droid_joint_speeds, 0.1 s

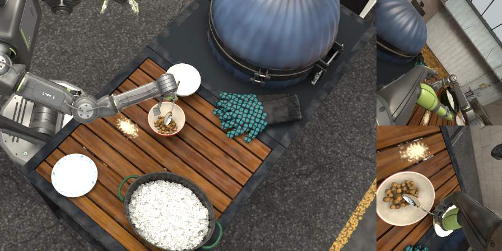R joints 69 15 -54 49 74 -88 -137, 637 -116 874, 58 14 -80, -76 44 -48, 0, tips 15 39 124, 24 51 125, 6 53 124, -10 43 56, -22 42 51. L joints 12 14 6 140 -120 69 -104, 409 90 1114, 14 -99 -3, -99 -14 5, 96, tips 15 12 123, 21 -106 124, 4 -106 125, -13 -107 122, -28 -104 102. Torso joints 402. Camera 616 -983 2546, 5 41 -91, 99 6 8

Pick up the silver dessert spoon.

[0.01, 0.08, -0.06, 0.44, -0.07, -0.27, 0.67, 1.00, 0.000, 0.000, 0.000, 0.000, 0.000, 0.000, 0.000, 0.000, 0.000, 0.000, 0.000, 0.000, 0.000, 0.000, 0.000, 0.00, 0.00, 0.00, 0.00, 0.00, 0.00, 0.00, 0.00, 0.000, 0.000, 0.000, 0.000, 0.000, 0.000, 0.000, 0.000, 0.000, 0.000, 0.000, 0.000, 0.000, 0.000, 0.000, 0.000]
